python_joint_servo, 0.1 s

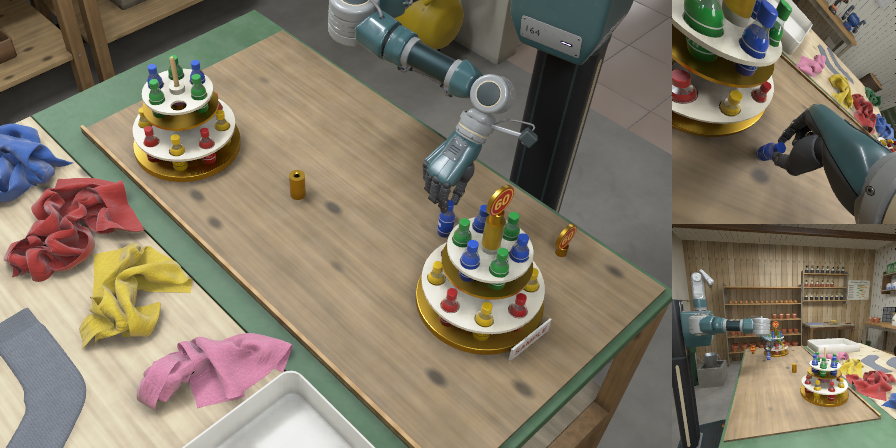R joints 88 22 -97 114 -131 92 -76, 500 43 91, 1 0 -100, 99 -17 0, 7, tips 15 30 125, 16 59 126, 6 44 74, -10 40 66, -21 39 59. Torso joints 618. Base. Camera 1467 525 1193, -53 -41 -74, -61 79 0
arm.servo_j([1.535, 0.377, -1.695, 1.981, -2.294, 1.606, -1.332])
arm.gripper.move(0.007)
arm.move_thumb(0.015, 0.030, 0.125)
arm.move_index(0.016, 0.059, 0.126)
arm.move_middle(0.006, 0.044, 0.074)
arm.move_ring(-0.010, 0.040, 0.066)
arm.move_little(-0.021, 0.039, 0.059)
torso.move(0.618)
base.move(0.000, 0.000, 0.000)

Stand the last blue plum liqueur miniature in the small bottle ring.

arm.gripper.move(0.000)
arm.move_thumb(0.016, 0.035, 0.123)
arm.move_index(0.017, 0.052, 0.123)
arm.move_middle(0.006, 0.044, 0.071)
arm.move_ring(-0.010, 0.040, 0.063)
arm.move_little(-0.020, 0.039, 0.056)
